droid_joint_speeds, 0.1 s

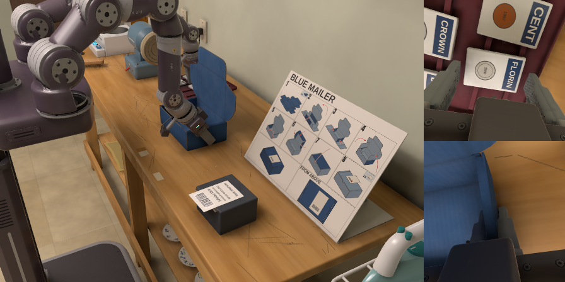R joints -10 48 30 104 8 -37 1, 488 -134 23, 57 1 -82, 2 -100 0, 14. L joints 6 74 9 46 -1 39 5, 645 258 36, 19 3 -98, 18 -98 0, 92. Torso joints 750. Base. Camera -54 -1175 724, 40 76 -52, 88 -47 0

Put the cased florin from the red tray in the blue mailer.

[0.00, 0.01, -0.01, -0.01, 0.00, 0.01, 0.00, 0.90, 0.00, 0.21, -0.05, -0.16, 0.00, 0.00, 0.00, 0.02, 0.000, 0.000, 0.000, 0.00]
